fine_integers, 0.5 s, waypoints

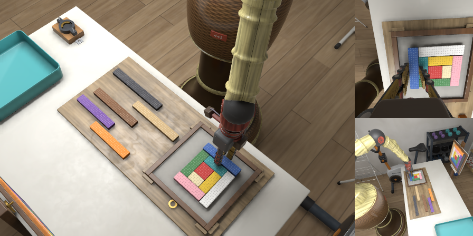R 585 180 50, 0 0 -100, 95 -32 0, 28. Base. Camera 1104 232 1093, -48 -19 -86, -42 90 3
58532,18029,4974,25469,18376,43,2847,0,0,0

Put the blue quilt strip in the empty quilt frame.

58524,18095,4977,25455,18376,67,3863,1,7,0
